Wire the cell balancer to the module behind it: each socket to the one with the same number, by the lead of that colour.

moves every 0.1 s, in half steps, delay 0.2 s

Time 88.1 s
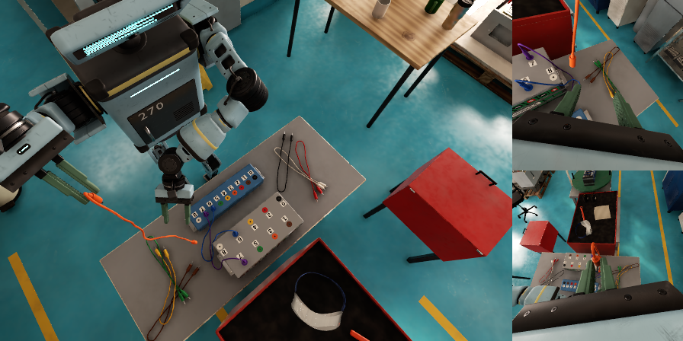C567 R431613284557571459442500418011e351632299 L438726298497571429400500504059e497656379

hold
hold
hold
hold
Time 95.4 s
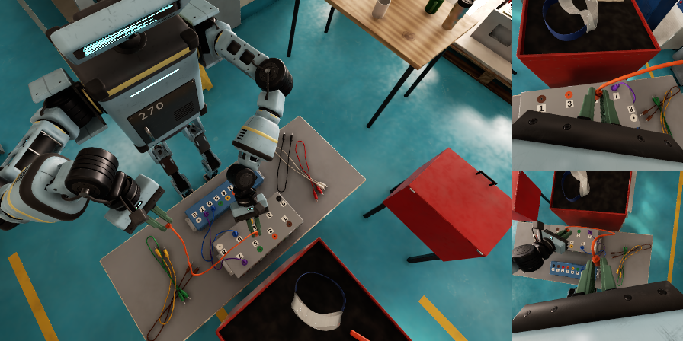C567 R450664283536591478447500415011e362648292 L506728288524571434406500466011e517660393

R528574497508498512500 L541550507500492500500e507532501
R524568496507496511500 L515562504
R518548497504498508500 L501554498
R511534499502500507500 L498544499
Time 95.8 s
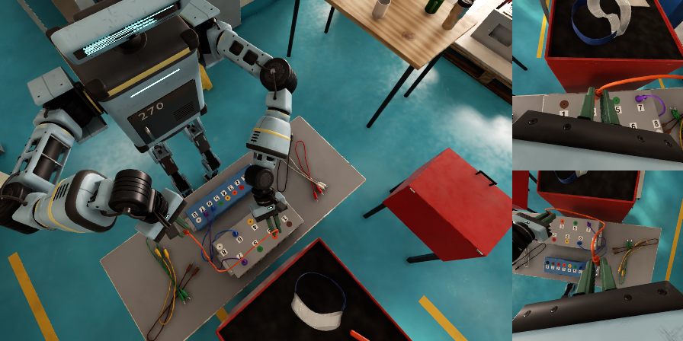C567 R456680282528594483448500414011e369654290 L521733291529571436409500459011e520664395

R506518499502500504500 L499526502
R502508501 L499510502
hold
hold
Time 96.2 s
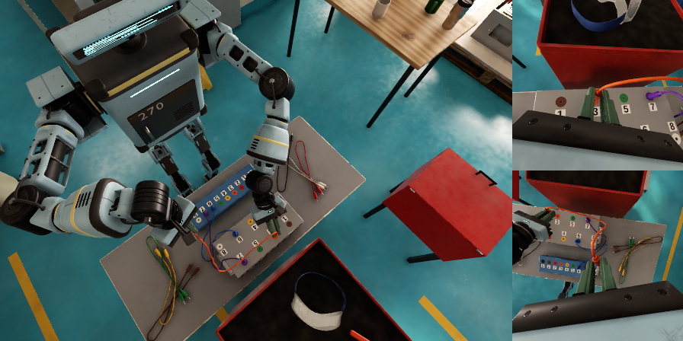C567 R459690281522597487449500414011e373657290 L521744291530571436409500458011e519670394

R500500500 L500500500
hold
hold
hold
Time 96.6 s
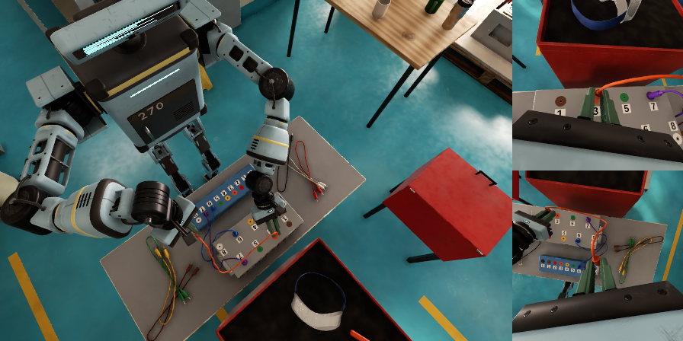C567 R459690282522597487449500414011e373658290 L521744291530571436409500458011e519671394

R502498501 L500502500
R502490510497502495500 L501512498497500497500
R503478521493504489500 L498522499494500498500
R505466535490506481500e479482501 L498522499
R506456546486506476500 L500518500
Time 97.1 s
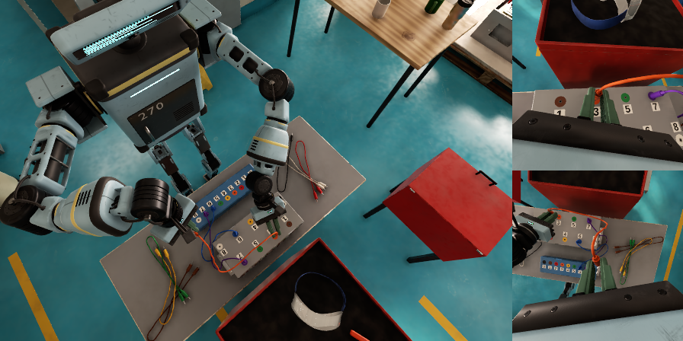C567 R460689283524596485448500414011e373657290 L521746291530570435409500458011e519672394

R505448553485508474500 L500518500
R508444556483510473500 L499524502
R508442556480510473500 L500530500
R508444556479510472500 L500532500
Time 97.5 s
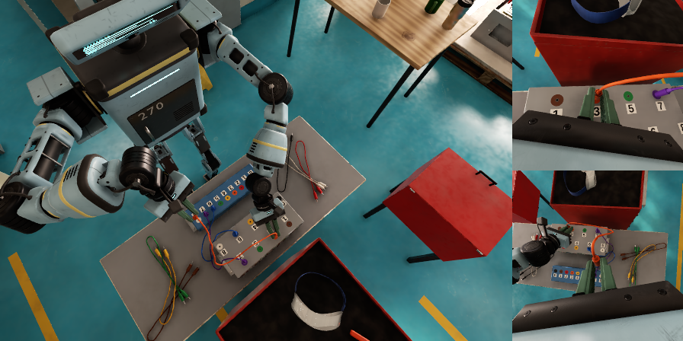C567 R461678293540588473443500418011e369653290 L521750290530569434409500458011e519675393

R508448550480508473500 L502528501
R508452543484508479500 L502522501
R507464532487506484500 L502516501
R506474521490504490500e508478509 L502510501
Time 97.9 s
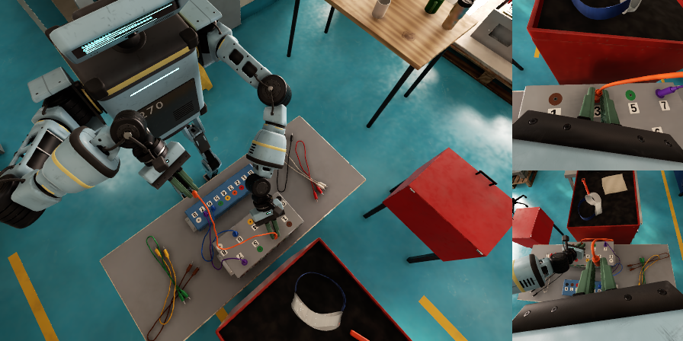C567 R462667306553573457438500422011e369648292 L521752290531568433409500458011e519678393

R502486510495502493500e502484507
hold
R500500500
hold
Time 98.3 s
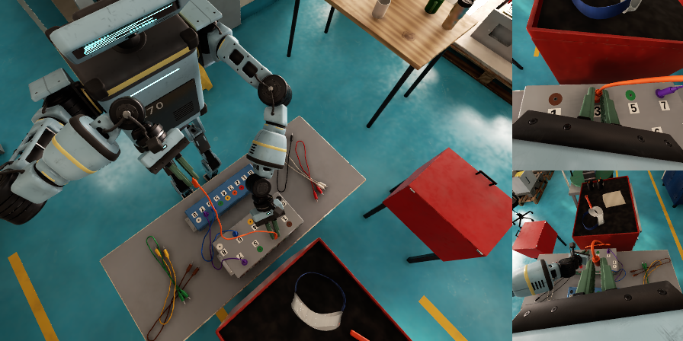C567 R463662310557567452435500424011e371643294 L521752290530568434409500458011e519677393

hold
hold
R503500497
hold
hold
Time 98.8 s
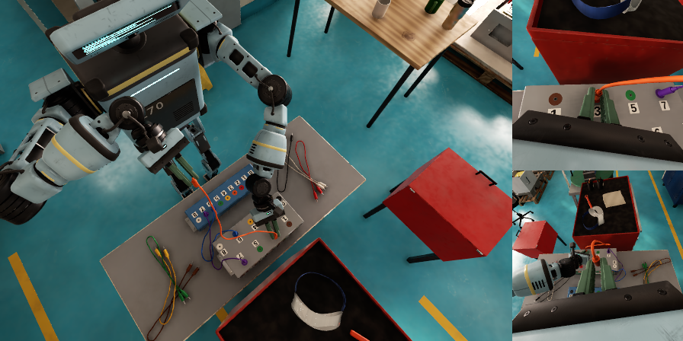C567 R463662310557567452435500424011e371643294 L521752290530568434409500458011e519677393

hold
L502504501
L502500501503500500510
L500500500503500500508
hold
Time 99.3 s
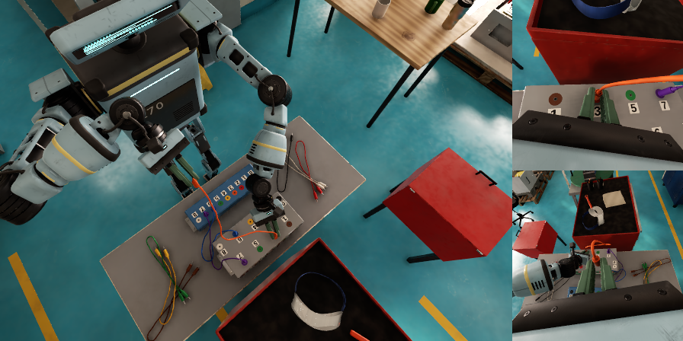C567 R463662310557567452435500424011e371643294 L521752290530569434409500458011e519677393

hold
R502502504 L500496503
R512508517 L495482512
R523514532 L492464522
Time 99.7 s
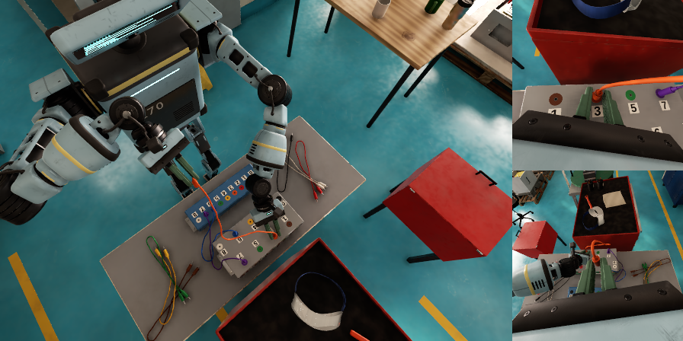C567 R463662310557567452435500424011e371643294 L521752290530569434409500458019e518677393

R530518543 L489450538502504501500
R532520547 L487452557503508503500
R533522548 L491470580507514504500
R533528548 L495494597512520505500e545458571
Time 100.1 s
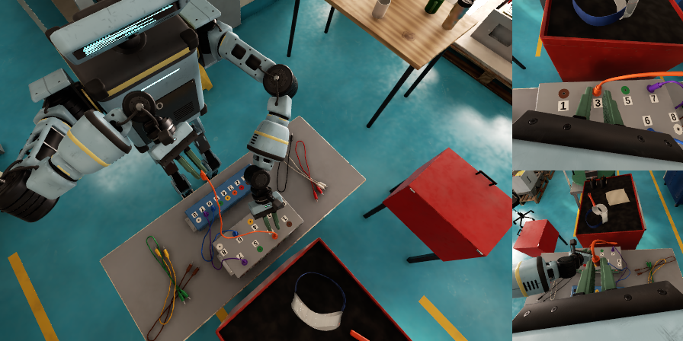C567 R467664316557567452435500424011e378642295 L520745295529569434409500459019e523671397

R535542552e559500520 L499504605512522505500e543464580
R533558551e559508520 L498506607515522504500e543484590
R529584540e555530512 L498504610515524504500e542500600
R523610529e549550504 L498506610515524504500e537504600
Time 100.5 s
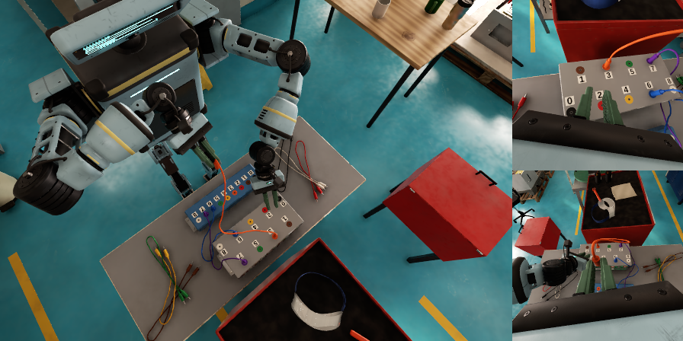C567 R476672328557567452435500424011e390642299 L518741318518575436404500473019e532662413

R518624520e541562500 L499506608514524501500e530506602
R514626514e536566501 L499504608514524501500e523510604
R511630512e534572502 L499504611514524501500e514508605
R510630513e532576505 L498506610514524501500
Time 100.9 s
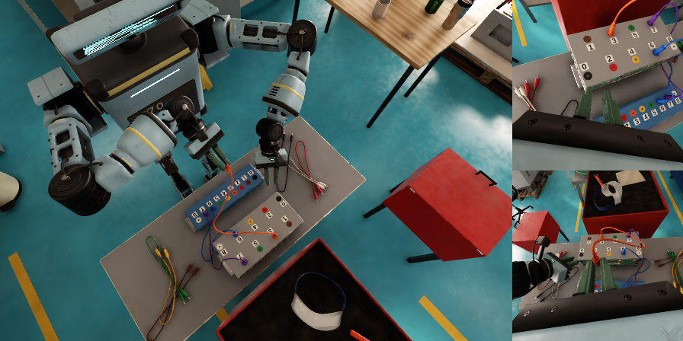C567 R481696334557567452435500424011e401651301 L518741341506582442400501490019e540662434

R507624514e526574509 L498504600513522500500e500498588
R503622513e522574511 L500504585513518500500e497512583
R497620510e515574510 L499506564510514500500e496516561
R494616508e512572510 L500504541506510499500
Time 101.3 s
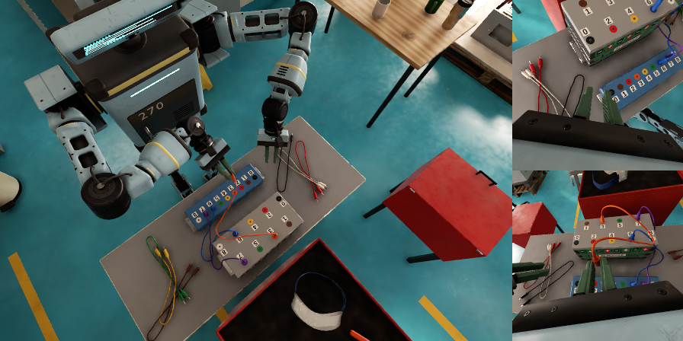C567 R483724337557567452435500424011e408667302 L518742363497587450400500507019e542662456

R495604506e508564512 L501500521
R495596506500498500500e505560512 L500502510503502500500
R497582503e503550513
R497574503e503546513
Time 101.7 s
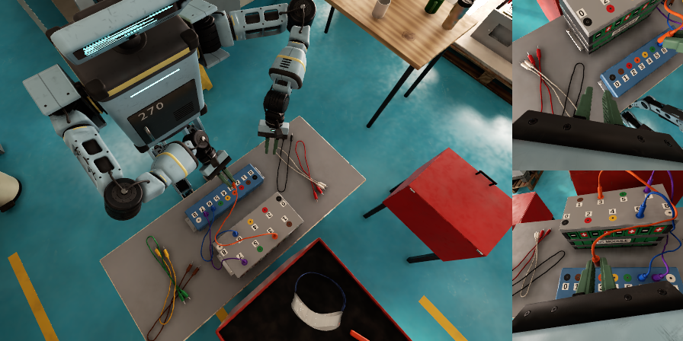C567 R482748339556567452435500424011e411683305 L518742371494588453401500513019e541665466

R500558500e501536511
R498546499e500528510
R498526499e501516506
R500512500e500506503 L500500500
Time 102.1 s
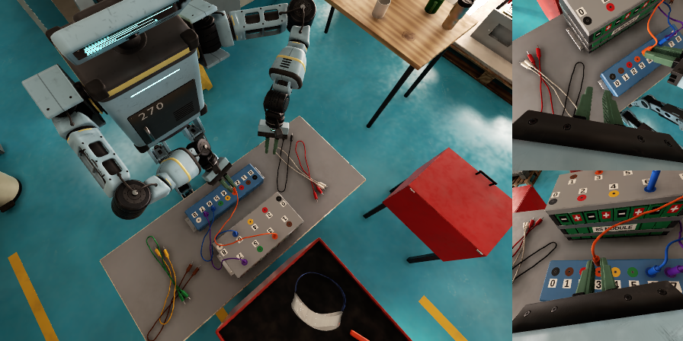C567 R481762339557567452436500424011e412693307 L518742372494589454401500513019e541665466

hold
hold
hold
hold
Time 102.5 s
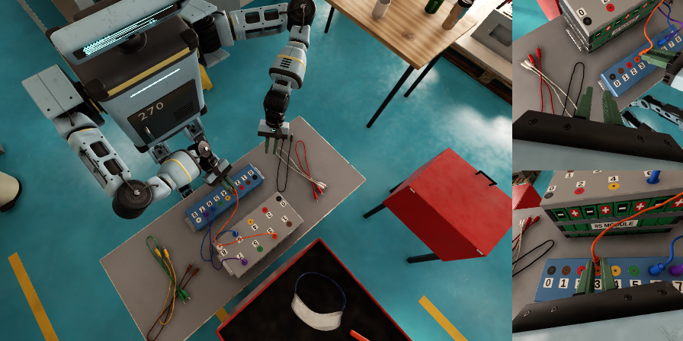C567 R481766339557567452436500424011e411695308 L518742372494589454401500513019e541665466

hold
R499498502
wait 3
R499498504502502501500
R498494509503502503500
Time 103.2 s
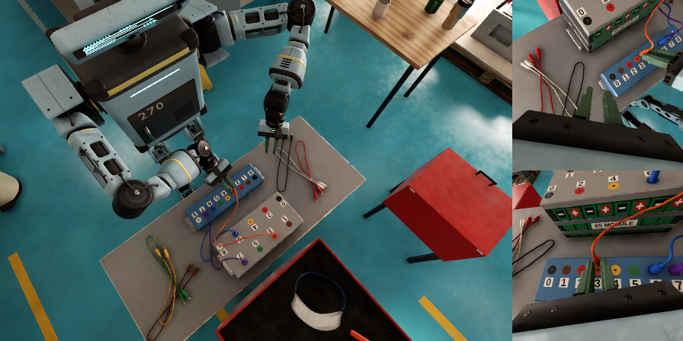C567 R481766339557567452436500424011e411695308 L518742372494589454401500513019e541665466

R497494510505500504500
R499494507
R499496504503500503500
R499498504
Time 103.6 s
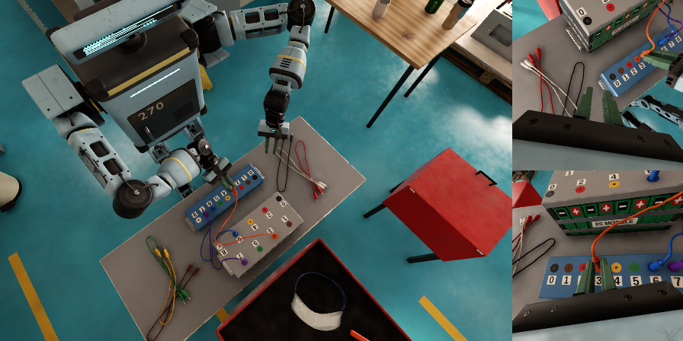C567 R481765341555569453435500424011e412695308 L518742372494589454401500513019e541665466

hold
hold
hold
R500510500500500503500 L506502499503492500500
R502520501 L511506496506482499503
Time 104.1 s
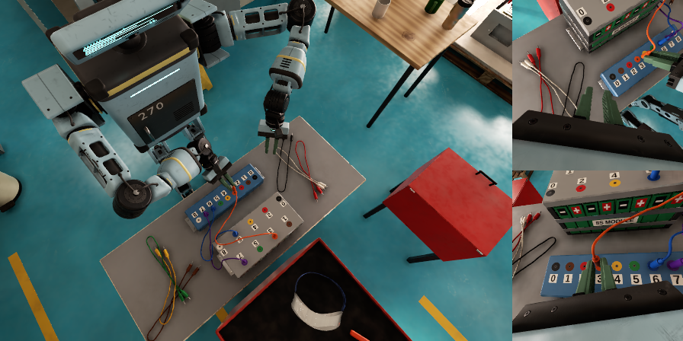C567 R480764341554570454435500424011e412694308 L518742372494589454401500513019e541665466

R502520501 L517510496508472499500
R500518500 L522512495512464502500
R498520499 L526512493514456501500
R500524500500498500500e503508505 L529514493516448503500
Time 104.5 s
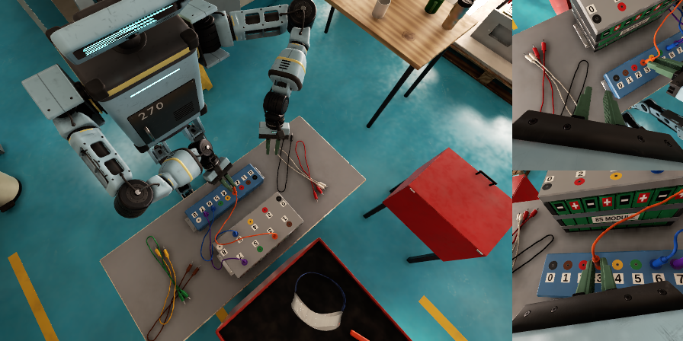C567 R481767342553571454435500424011e412696309 L520744371500590457400500501022e541665463

R499526502e503508505 L529516493516446506500
R499528502e501514506 L531518494518446507504
R499528502 L529518493516446508500
L528516492515446510500e498498455
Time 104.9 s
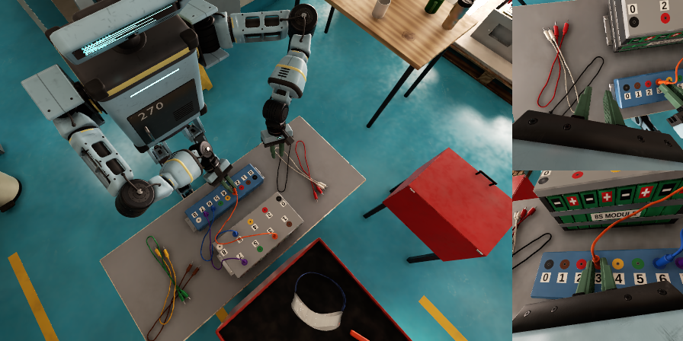C567 R481770341555569453435500424012e412698310 L526747370511595470406499465022e542664454

R497514503 L528514492514446511500e497498459
R497508503 L528514492513446513504e498504465
L526514493510446513500e499508470
L525512492510448513500
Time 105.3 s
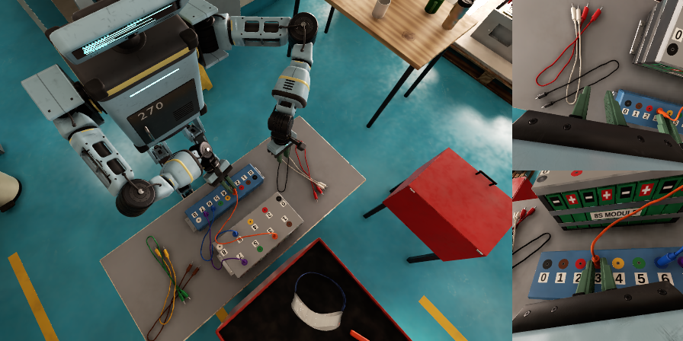C567 R481772341555569453435500424011e412699310 L531750368513598485425500434026e542664444

L523512491509448515500
L523514491504446517503
L523516491504446517500
L523514488503446518500
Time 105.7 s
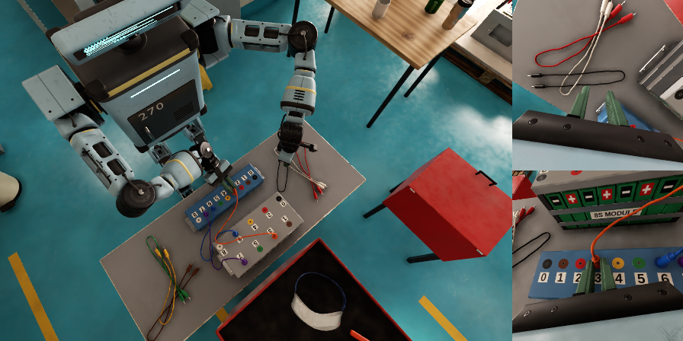C567 R481772341555570453435500424011e412699310 L537753366505600498462500407030e541667437

L523514485500446518500
L523514488499446517503
L524514486497446516500
L523514485494448516500
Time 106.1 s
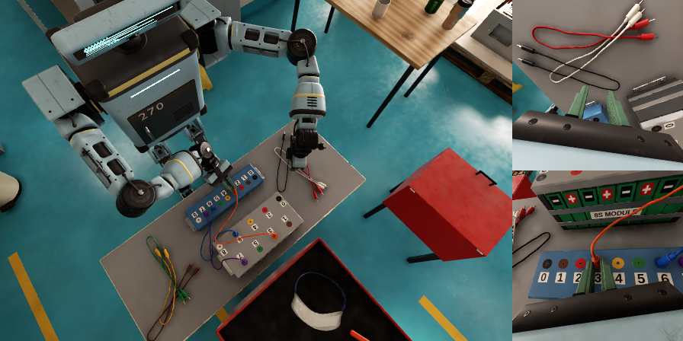C567 R481772341555570453435500424011e412699310 L542757364491600500503500400033e541671435

L523516485492448516500e499516502
L526514485492446516504
L525512482491446514500
L524518483490446512500
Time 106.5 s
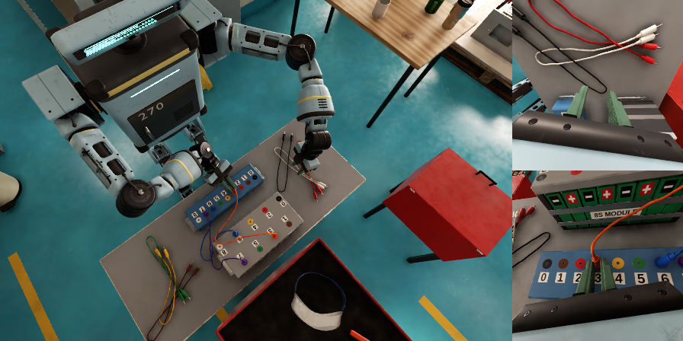C567 R481772341555570453435500424011e412699310 L546759361481598492538500407036e541676435

L528514482487446513500
L530512483485446511503
L529512480484446510500
L531514481484448507500
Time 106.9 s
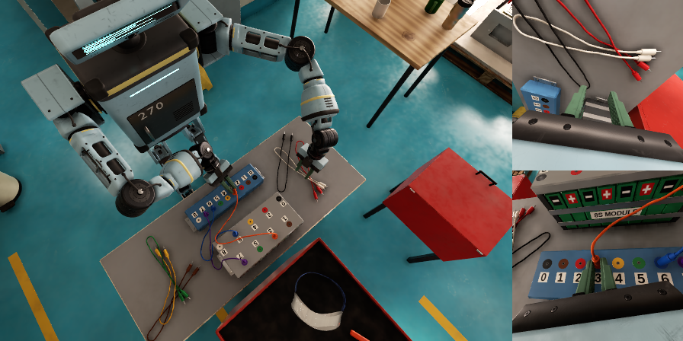C567 R481772341555570453435500424011e412698310 L552763357477594476572500430040e541680437

L532514483482446506500
L531512481483446504504
L532512483482446503500e502494507
L532512483482448500500
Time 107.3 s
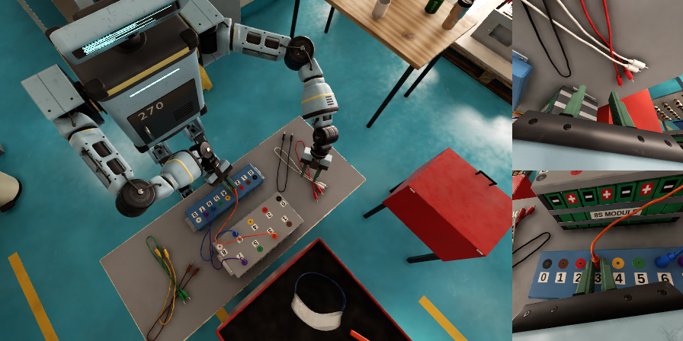C567 R481772341555570453435500424011e412698310 L559766352486588455595500470043e541683442

L529510487486456499500
L525508489488464498500
L522508489488466498503
L519506492491472498500e496462458
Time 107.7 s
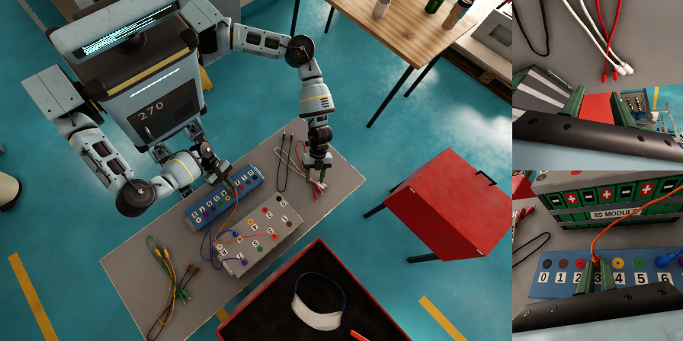C567 R481772341555570453435500424011e412698310 L566768349504582443600500507047e542681442

L515504494494480498500e495466459
L505506497496486502500e497490482
L504504495496488502500
L513500497496486499500
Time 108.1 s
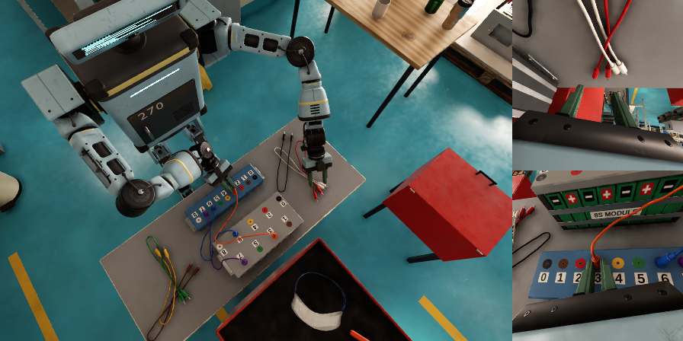C567 R481772341555570453435500424011e412699310 L570769347518577439596499527050e541674434

L514502501497486497500
L514502499497488497500
L511502496497488497500
L513504497494484498500
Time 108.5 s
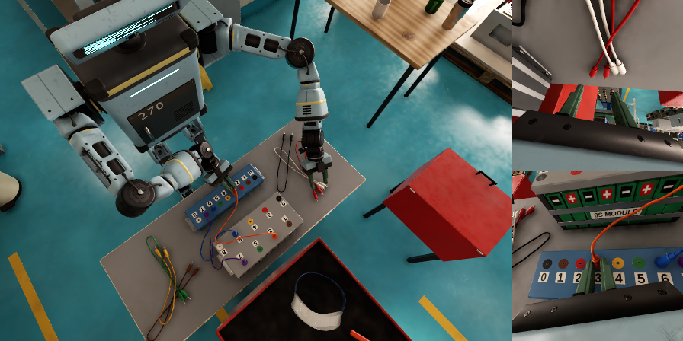C567 R481772341554570453435500424011e412699310 L571770347523576439593500536050e541680438

L518508497493474496500
L521514497491470495500
L515524497494480495500
L508532499497492497500
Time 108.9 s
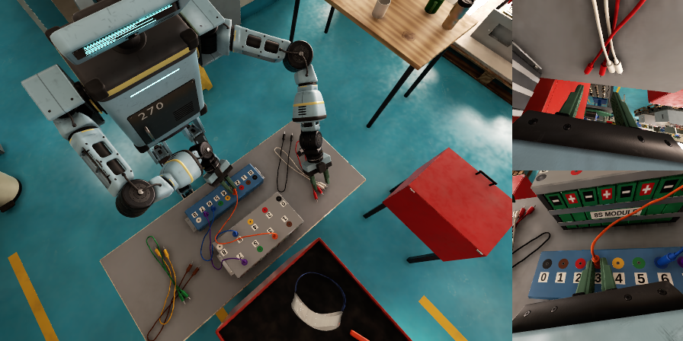C567 R481772341554570453435500424011e412699310 L574771346533573440588500548050e541688442

L501522498
hold
hold
L500502500
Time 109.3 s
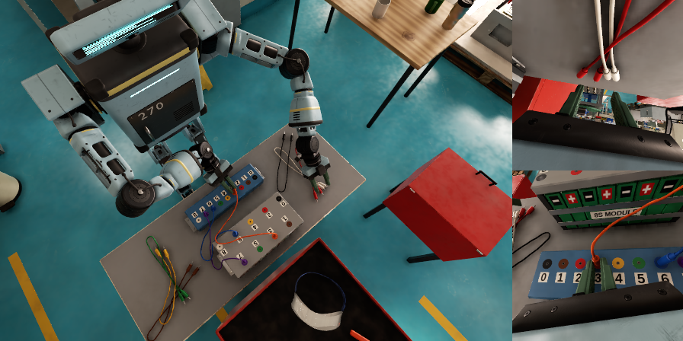C567 R481772341554570453435500424011e412699310 L576776345540571441583500556050e539696441

hold
hold
L494506508500504500460
L486510517502508501500
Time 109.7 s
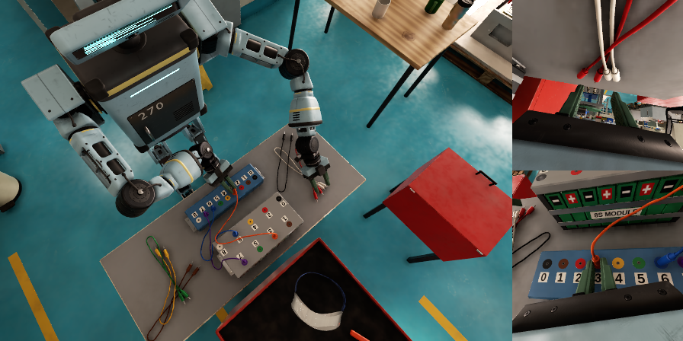C567 R481772341554570453435500424011e412698310 L576776345540570441583500556050e539696441

L482516522502512501500
L483518517500512500500
L489522514
L496520505
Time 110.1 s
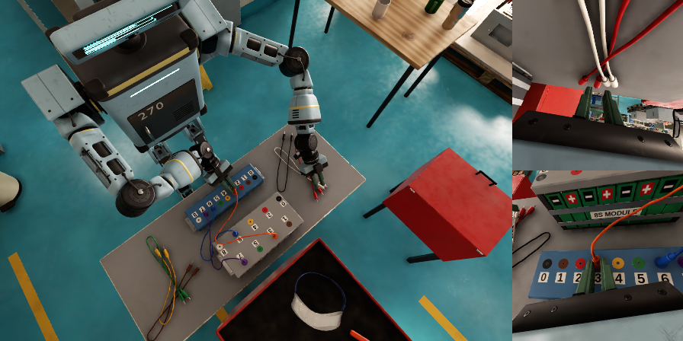C567 R481772341554570453435500424011e412698310 L573779349535571439586500550013e539696444

L500522500
L498520499500502500513
L494518498
L488518495502500501525e498506490
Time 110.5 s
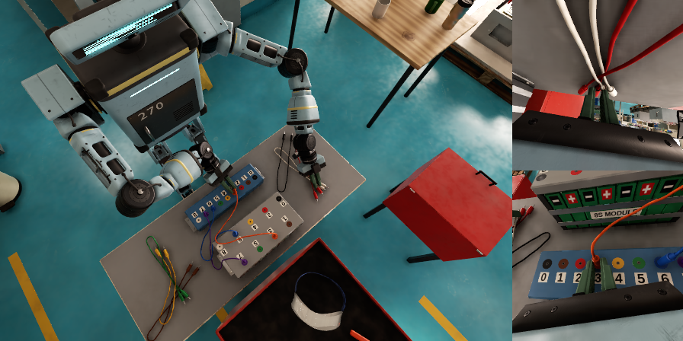C567 R481772341555570453435500424011e412698310 L572782350535570438587500549010e538699446

L491516495
L494508495502500501505
L499490492
L510472490500500503510
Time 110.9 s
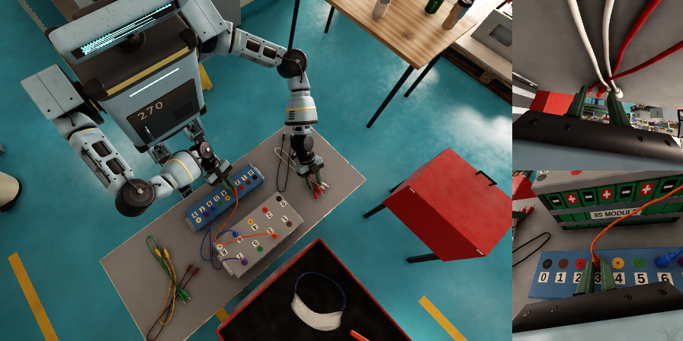C567 R481772341555569453435500424011e412698310 L569782349535570438587499548040e538700445

L523462485
L527468486
L519482490
L508494496
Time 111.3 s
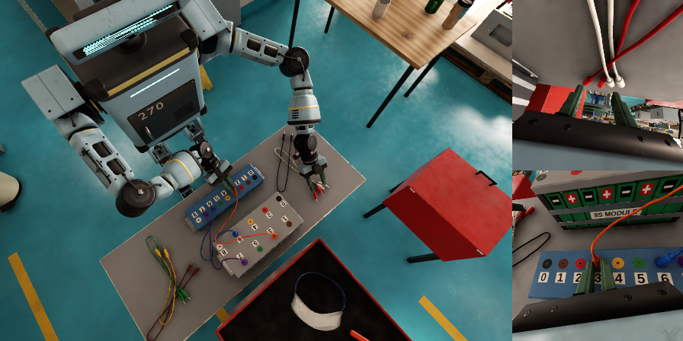C567 R481772341555570453435500424011e412699310 L572777346534570438587500548051e539696444

L503500500
hold
hold
hold
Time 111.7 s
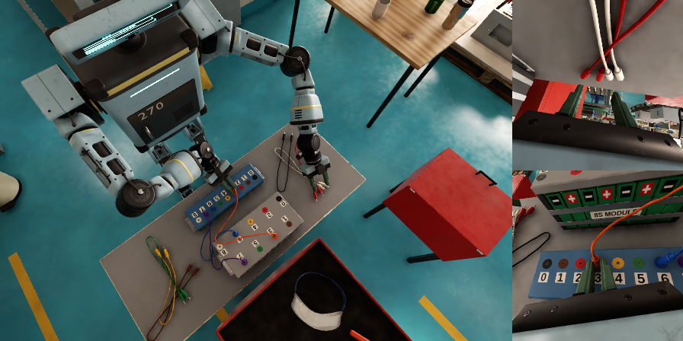C567 R481772341554570453435500424011e412698310 L574775346534571438587500549051e539694442

hold
hold
L500504500
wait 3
L507512488502500501466
L514524473502502501500
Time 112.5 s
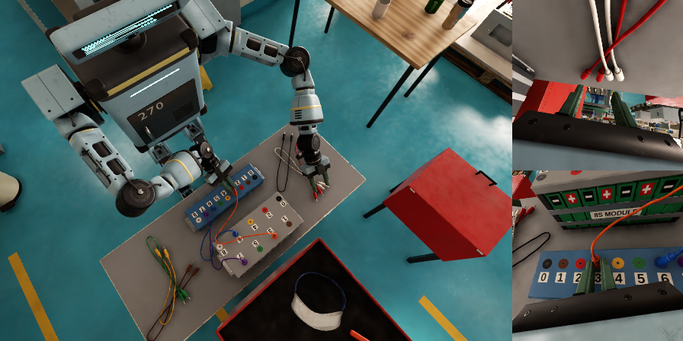C567 R481772341554570453435500424011e412698310 L574776345534571438587500548051e539694442

L514530473
L510530485
L504530495e491516480
L503526500498500499514e493514486
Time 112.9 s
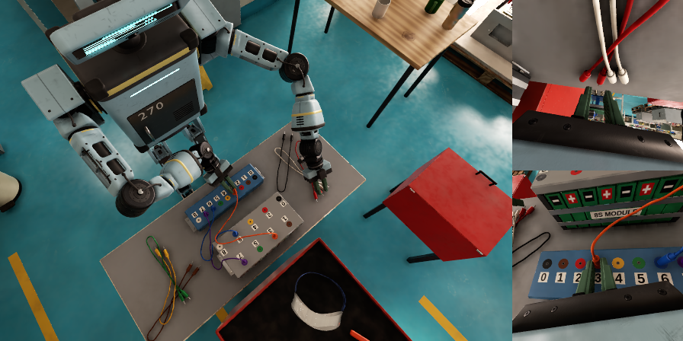C567 R481772341554570453435500424011e412698310 L576779342533571438588500548023e538695435

L505518504e495508493
L511506506500500500521e500500497
L515502507e499496494
L515502507500500500510e501494496
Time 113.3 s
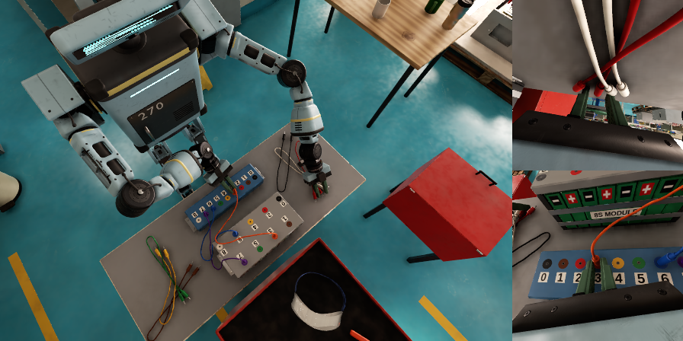C567 R481772341554570453435500424011e412699310 L577784341534571438588500547031e536698432

L516496508501500498500e503492497
L509490505e505490504
L498474506
L481466510
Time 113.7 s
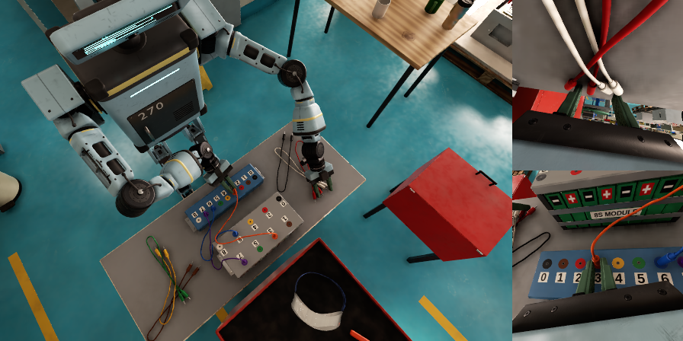C567 R481772341554570453435500424011e412699310 L580784342533571438588500547054e536697431

L471464510
L468472510500500500497
L478486508
L492496504
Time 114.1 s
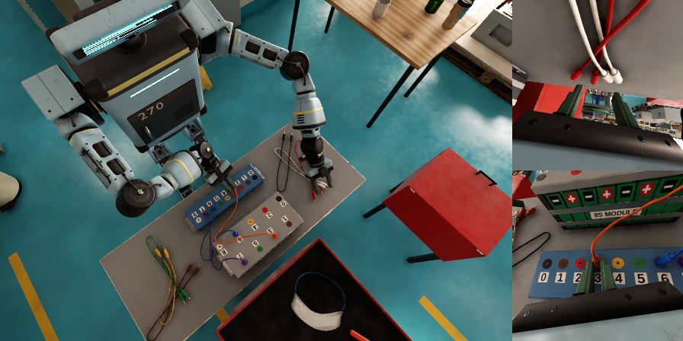C567 R481772341554570453435500424011e412699310 L577778344534571438588500547054e539694438

hold
hold
hold
hold
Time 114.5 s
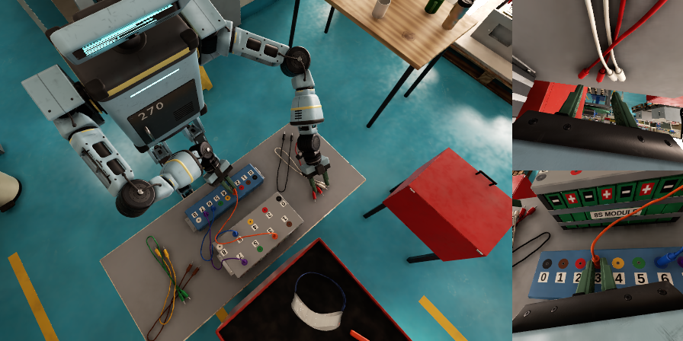C567 R481772341554570453435500424011e412699310 L574776345534571438588500547051e539693442

L505512488500500500466
L508526478
L505530481
L505528491499500502500
L503526497
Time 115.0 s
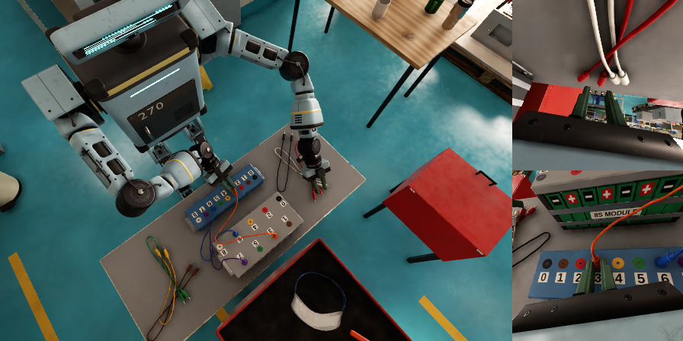C567 R481772341554570453435500424011e412699310 L575779342534571438588500547020e538695438

L502524501500500500514
L506514502
L512506507500500500519
L515502510
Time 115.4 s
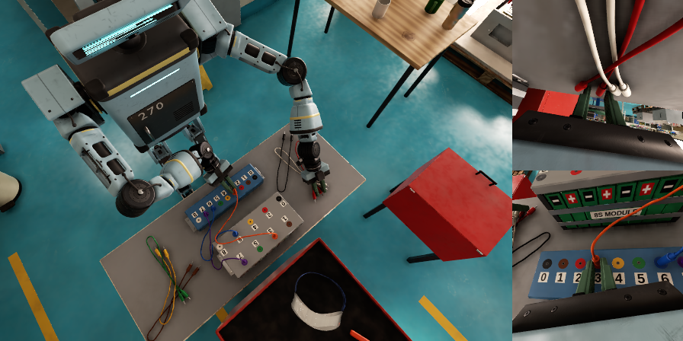C567 R481772341554570453435500424011e412699310 L575784342533571437588500547031e537699435

L515502510500500500513
L516500508
L512496507
L500476503
